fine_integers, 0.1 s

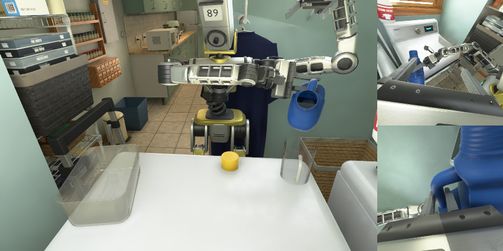R 412 306 1224, -1 99 -16, 45 -14 -88, 24. L 272 286 1420, 62 -63 -47, -71 -70 0, 110. Camera 1144 30 1453, -87 -16 -46, -15 99 -5
41159,30614,122370,-16935,-4080,-3322,2405,27223,28553,141981,22122,-9209,13303,11000

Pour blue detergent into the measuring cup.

41409,30419,122325,-17031,-3836,-2781,39,27160,28499,142012,22123,-9216,13310,11000
